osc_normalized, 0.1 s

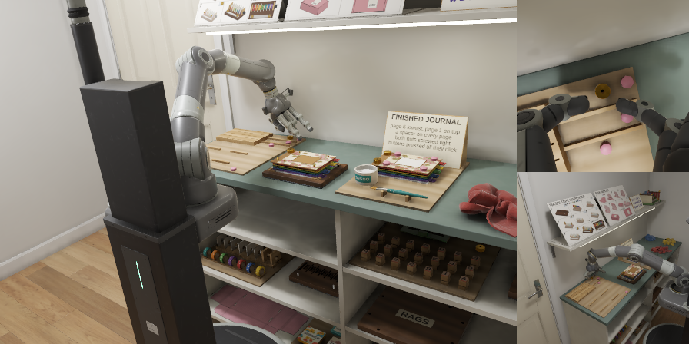R 788 172 865, 28 -15 -95, -31 -95 5, 36, tips 0 -31 158, 30 125 157, 0 28 161, -30 124 157. Base. Camera -722 -909 1435, 71 60 -37, 61 -79 -11

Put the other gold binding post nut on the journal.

[0.018, -0.017, -0.063, 0.000, 0.000, 0.000, 0.54, 0.000, 0.000, 0.000, 0.000, 0.000, 0.000, 0.000, 0.000, 0.000, 0.000, 0.000, 0.000, 0.000, 0.000, 0.000]
